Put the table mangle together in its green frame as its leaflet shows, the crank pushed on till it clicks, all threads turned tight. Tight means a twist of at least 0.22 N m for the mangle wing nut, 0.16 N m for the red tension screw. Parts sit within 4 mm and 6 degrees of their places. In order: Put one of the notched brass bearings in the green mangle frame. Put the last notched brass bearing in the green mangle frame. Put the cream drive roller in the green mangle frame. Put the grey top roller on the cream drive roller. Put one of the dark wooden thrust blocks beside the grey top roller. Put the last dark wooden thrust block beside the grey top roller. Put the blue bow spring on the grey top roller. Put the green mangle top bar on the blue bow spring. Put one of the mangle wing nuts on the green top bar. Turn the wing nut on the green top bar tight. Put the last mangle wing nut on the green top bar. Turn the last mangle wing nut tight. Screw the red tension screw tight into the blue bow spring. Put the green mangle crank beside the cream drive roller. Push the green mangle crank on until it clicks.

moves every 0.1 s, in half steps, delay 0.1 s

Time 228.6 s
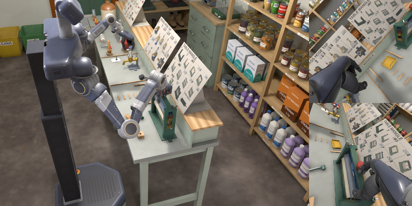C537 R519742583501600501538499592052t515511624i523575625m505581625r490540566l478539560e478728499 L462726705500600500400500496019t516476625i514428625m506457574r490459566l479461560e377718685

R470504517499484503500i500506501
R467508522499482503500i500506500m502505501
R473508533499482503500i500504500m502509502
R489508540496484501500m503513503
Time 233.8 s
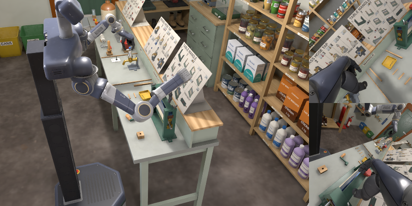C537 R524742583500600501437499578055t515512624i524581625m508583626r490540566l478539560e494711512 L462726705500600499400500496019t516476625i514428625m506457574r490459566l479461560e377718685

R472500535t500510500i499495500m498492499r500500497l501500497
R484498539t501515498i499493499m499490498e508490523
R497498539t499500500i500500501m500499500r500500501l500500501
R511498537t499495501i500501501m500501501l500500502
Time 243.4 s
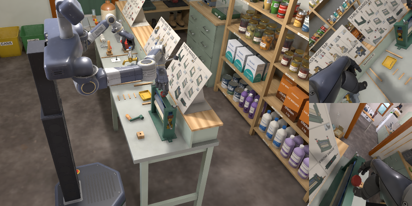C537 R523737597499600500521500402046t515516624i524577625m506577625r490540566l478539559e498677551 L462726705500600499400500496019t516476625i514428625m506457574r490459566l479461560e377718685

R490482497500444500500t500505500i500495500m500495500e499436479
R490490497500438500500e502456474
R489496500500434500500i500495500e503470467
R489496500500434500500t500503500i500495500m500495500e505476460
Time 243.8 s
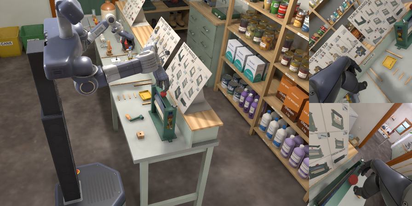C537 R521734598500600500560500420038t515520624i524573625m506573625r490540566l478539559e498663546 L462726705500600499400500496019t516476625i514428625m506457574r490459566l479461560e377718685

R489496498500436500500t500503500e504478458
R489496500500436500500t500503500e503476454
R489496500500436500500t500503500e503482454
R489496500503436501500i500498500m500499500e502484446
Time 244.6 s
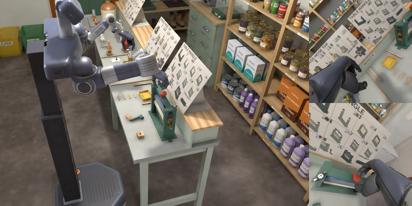C537 R516733599499600500600501509023t516528624i523565625m506566625r490540565l479539559e499654524 L462726705500600499400500496019t516476625i514428625m506457574r490459566l479461560e377718685

R487498498500436500500e495500443
R489500500502436499500e494504445
R489500500503434501500e492504446
R487500498501434502500
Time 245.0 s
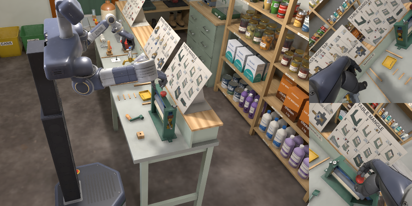C537 R514733599500600500583500555028t515525625i524568625m506568625r490540566l479539560e498654512 L462726705500600499400500496019t516476625i514428625m506457574r490459566l479461560e377718685

R487500498500434500500
R487502500502436499500
R487502500503436501500
R487502500500434500500
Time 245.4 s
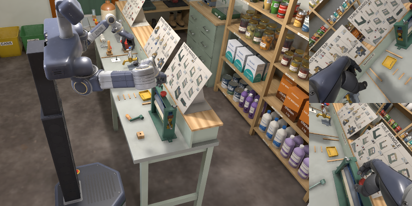C537 R511734600500600500547500588028t515525625i524568625m506568625r490540566l479539560e496657502 L462726705500600499400500496019t516476625i514428625m506457574r490459566l479461560e377718685

R487502500500434500500
R485504501500432500500e509570497
R483506500502432499500e510564509
R479506501502434499500
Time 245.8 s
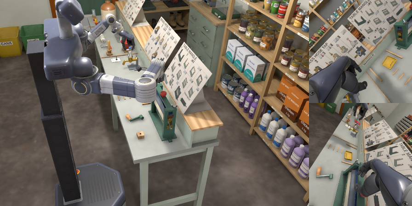C537 R509735600499600500499500600028t515525625i524568625m506568625r490540566l479539560e498670499 L462726705500600499400500496019t516476625i514428625m506457574r490459566l479461560e377719685

R473512503500434500500
R466520506499434498500
R454540508499450498500e508534535
R434572512500476500500e503536527
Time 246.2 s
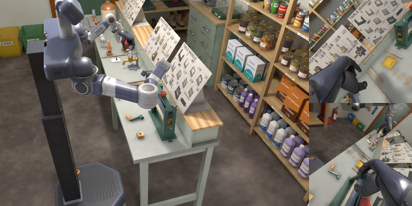C537 R502738602500600500452500588028t515525625i524568625m506568625r490540566l479539560e500682504 L462726705500600499400500496019t516476625i514428625m506457574r490459566l479461560e377718685

R426598513e498548518
R434612510e495552517
R448618508e491560518
R456618507e488564521
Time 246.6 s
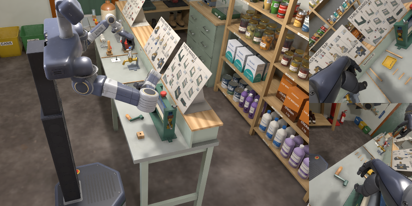C537 R488761605500600499447500585028t515526625i524568625m506568625r490540566l479539560e500692509 L462726705500600499400500496019t516476625i514428625m506457574r490459566l479461560e377718685

R464614506e484566520
R472600504e483558519
R479576501e484544516
R487552498e487534511
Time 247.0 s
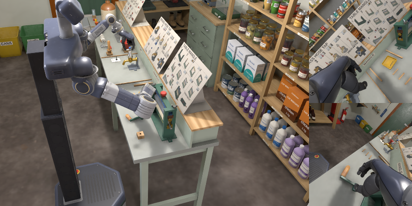C537 R481785607499600499447500585028t515525625i524568625m506568625r490540566l479539560e497705514 L462726705500600499400500496019t516476625i514428625m506457574r490459566l479461560e377718685

R493530498e492520507
R497512497
hold
R497498499
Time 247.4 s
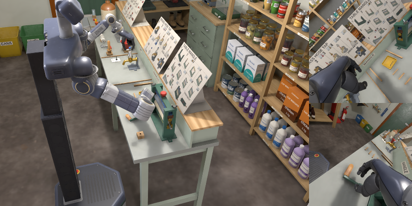C537 R480791607500600500447500585028t515525625i524568625m506568625r490540566l479539560e495710515 L462726705500600499400500496019t516476625i514428625m506457574r490459566l479461560e377718685

hold
R499508498
R499524498500498500500
R497536499
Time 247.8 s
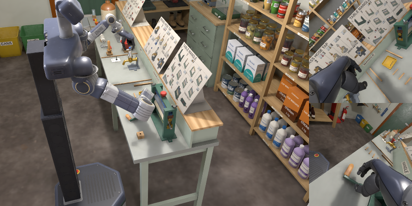C537 R480792607500600500447500585028t515525625i524568625m506568625r490540566l479539560e495710515 L462726705500600499400500496019t516476625i514428625m506457574r490459566l479461560e377718685

R499538498
R499534498502500499500
R497528499
R497518499e498506507
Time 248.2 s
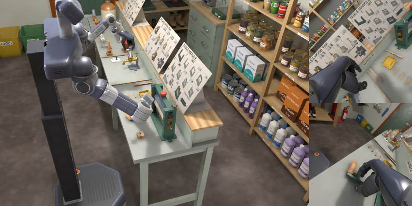C537 R480800607500600500446500584028t515525625i524568625m506568625r490540566l479539560e492716516 L462726705500600499400500496019t516476625i514428625m506457574r490459566l479461560e377718685

Re502498506
hold
hold
Rt500506500i500495500m500496500
hold
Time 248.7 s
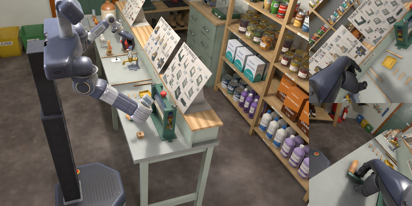C537 R479802607500600500446500584028t515525625i524568625m506568625r490540566l479539560e491717517 L462726705500600499400500496019t516476625i514428625m506457574r490459566l479461560e377718685

Rt500506500i500495500m500496500
Rt500505500i500495500m500496500
Rt500505500i500495500m500496500
Rt500505500i500495500m500496500
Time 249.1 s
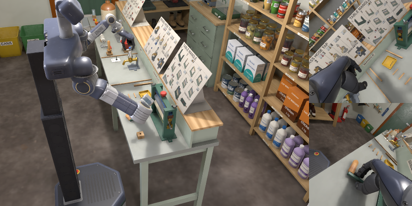C537 R479802607500600500446500584016t515532625i524562625m506564625r490540566l479539560e491717517 L462726705500600499400500496019t516476625i514428625m506457574r490459566l479461560e377718685

Rt500505500i500495500m500496500
Rt500505500i500495500m500496501
Rt500500499i500499500m500496501
Rt500500499m500495500
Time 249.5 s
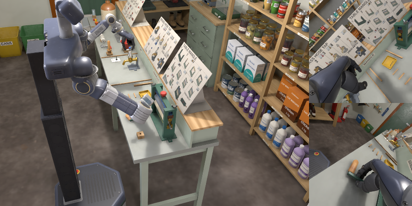C537 R480802607500600500446500584007t515536625i524558626m506559625r490540566l479539560e491717517 L462726705500600499400500496019t516476625i514428625m506457574r490459566l479461560e377718685

Rt500508498i499496499m500498499
Rt501517495i499492497m500495497r500500498l500500498
Rt502525491i498489496m499493495r500500497
Rt503525490i498488495m499490494r500500497l501500497
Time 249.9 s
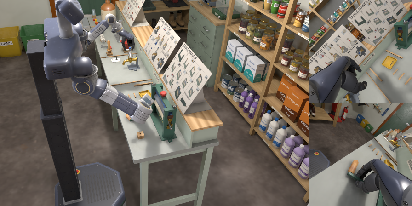C537 R480802607500600500446500584005t515537625i524557626m507557626r490540566l479539559e491717517 L462726705500600499400500496019t516476625i514428625m506457574r490459566l479461560e377718685

Rr500500497
Rt503523491i497488495r500500497l501501497
Rm499490495r500500497
hold
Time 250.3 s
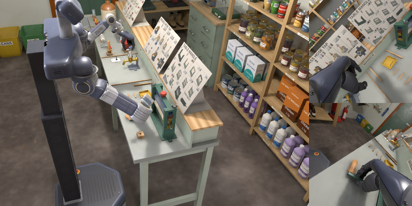C537 R480802607500600500446500584004t515538625i524556626m506557625r490540562l479539556e491717517 L462726705500600499400500496019t516476625i514428625m506457574r490459566l479461560e377718685

Rr500501497l500500498
hold
hold
R499498498r500501498l500501498
hold
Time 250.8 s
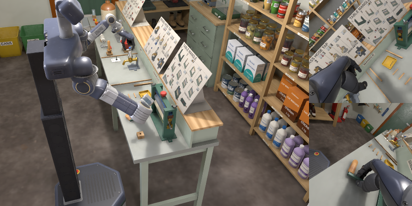C537 R479802607500600500446500584004t514538625i524556626m506557625r490541558l479540553e491717517 L462726705500600499400500496019t516476625i514428625m506457574r490459566l479461560e377718685

hold
R501490497499508498500r499501499l500501499
R501484497499518498500
R501488496500534500500
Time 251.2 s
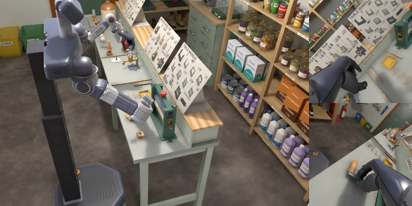C537 R480800607501600500450500587004t514538625i524556626m506557625r490542556l478542551e492716517 L462726705500600499400500496019t516476625i514428625m506457574r490459566l479461560e377718685

R501496496500546500500
R499498496500550500500e504490486
R497498497500550500500e488518477
R495498498501552502500
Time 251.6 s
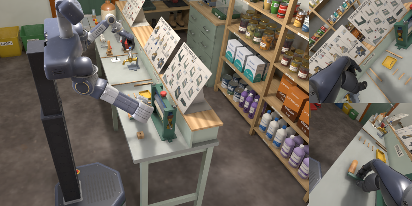C537 R480800607500600499481501598003t514538625i524556626m506557625r490542556l478542551e494712514 L462726705500600499400500496019t516476625i514428625m506457574r490459566l479461560e377718685

R497498499500554500500
R500500500499558498500
R502500499501560497500
R501500497501562497500
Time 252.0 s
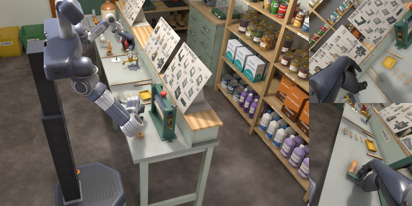C537 R480800607500600500523501597003t514538625i524556626m506557625r490542556l478542551e481728506 L462726705500600499400500496019t516476625i514428625m506457574r490459566l479461560e377718685

R501500497500564500500
R501502497498562501500t504523491i498487495r500501500
R501504496497558499500
R499504496499554498500
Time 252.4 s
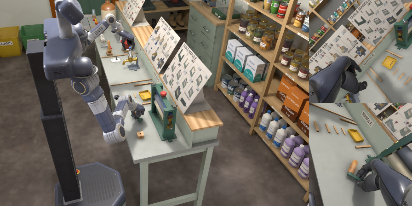C537 R481800607499600500565501576003t515538625i524556626m506557625r490543556l478542551e459744507 L462726705500600499400500496019t516476625i514428625m506457574r490459566l479461560e377718685

R499502496499544498500e450522532
R498506494498532501500
R499512496500520500500
R499514496499510498500t503514495i498492497m500494497
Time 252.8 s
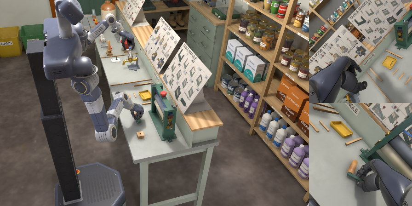C537 R481801607499600500585501553003t515538625i525556626m506557625r490543556l478542551e448750513 L462726705500600499400500496019t516476625i514428625m506457574r490459566l479461560e377718685

Rt500503500i500499500m500499500
Rt500499500i500502500m500501500
Rt500498500i500503500m500502500
Rt500497499i500504499m500503499
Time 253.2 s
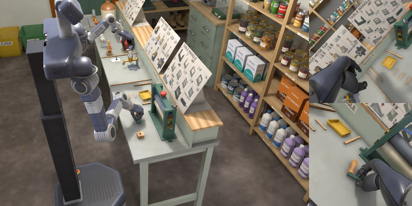C537 R481802607500600500586500551007t514536625i525557626m506559626r490543556l478542551e446750514 L462726705500600499400500496019t516476625i514428625m506457574r490459566l479461560e377718685

Rt500493500i500506500m500506500r500499501l500499501
Rt500491499i499507500m500508500r500500503
Rt501493499m500504500r500499504l501498505
Rt501497500m500501500r500497504l501499503
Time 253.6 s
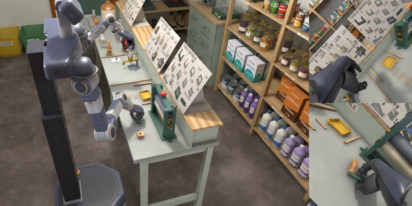C537 R481803607500600499586500551021t514529624i524564625m506566625r490542558l478541552e446750514 L462726705500600499400500496019t516476625i514428625m506457574r490459566l479461560e377718685

R499500498r500498506l501499506
hold
Rt500501500l500499504
Rr500500502l500500502
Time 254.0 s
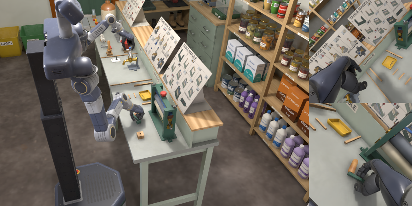C537 R481803607500600499586500551023t515527625i524566625m506566625r490540565l479539558e446750514 L462726705500600499400500496019t516476625i514428625m506457574r490459566l479461560e377718685

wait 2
R499482498t500501500
R499466498
R497464497
R497472497
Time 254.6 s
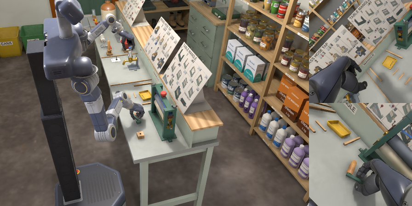C537 R481799607500600499586500551022t515528625i524566625m506566625r490540566l478539560e446750515 L462726705500600499400500496019t516476625i514428625m506457574r490459566l479461560e377718685

R499484498
R499494498
hold
hold
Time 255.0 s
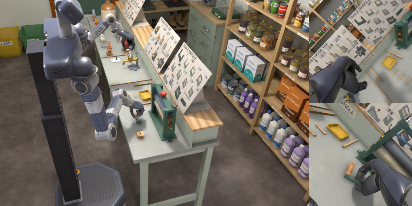C537 R481795607500600499586500551022t515528625i524566625m506566625r490540566l478539560e447750515 L462726705500600499400500496019t516476625i514428625m506457574r490459566l479461560e377718685

hold
Rt499492502i500510501m500504501r500500501
Rt499472501i500530499m500519501r499502514l501498505
Rt500451492i499548491m499540496r497525542l499506529
Rt500448483i497551482m498553486r496566545l494540545
Rt498462482m498545482r498585522l488577525
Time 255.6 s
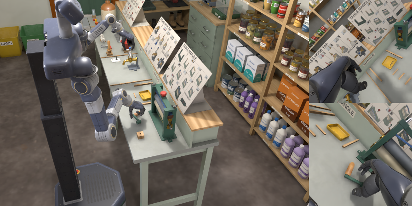C537 R481795607500600499586500551072t515502626i524594625m506585626r489542584l480537569e447750515 L462726705500600499400500496019t516476625i514428625m506457574r490459566l479461560e377718685

Rt498481487i498517489r500563499l490578495
Rt501493493l496545482
Rr501511494l501517485
R499494496t502504503i500495504m500496504r500499503l504496504
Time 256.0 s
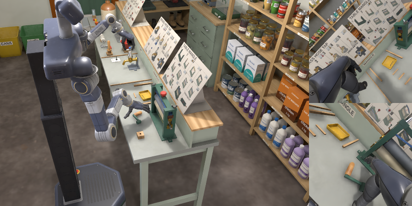C537 R481795607500600499586500551096t513464607i521629608m504629609r487625608l468620590e447750515 L462726705500600499400500496019t516476625i514428625m506457574r490459566l479461560e377718685

R499476496500494500500t500512510i500488510m500489510r500490509l504490509
R497460497500486500500i500488510m500488510e522492490
R497470497501468502500t500510507i500488508m500488509r500494504l501495504e534486477
R499488496501452502500t500506503i500493504m499494503r500494503l500498502e547478465
